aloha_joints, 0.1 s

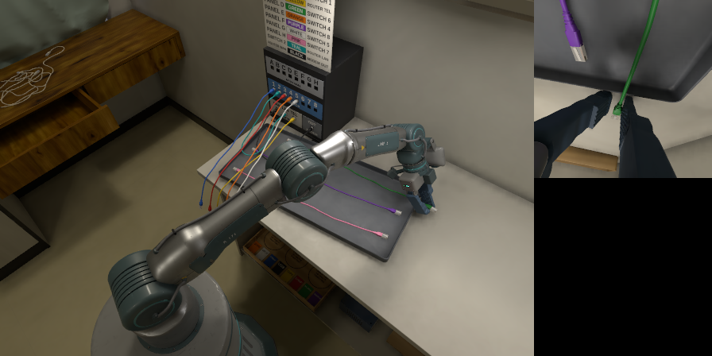R joints 13 68 44 -32 62 89, 774 -296 785, 3 -49 -87, 100 4 1, 19. Torso joints 73. Base. Camera 61 -424 1681, 40 50 -77, 70 -71 -9
[0.232, 1.194, 0.769, -0.564, 1.087, 1.552, 0.21, 0.073, 0.000, 0.000, 0.000]

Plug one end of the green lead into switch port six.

[0.271, 1.209, 0.706, -0.380, 1.113, 1.365, 0.21, 0.073, 0.000, 0.000, 0.000]
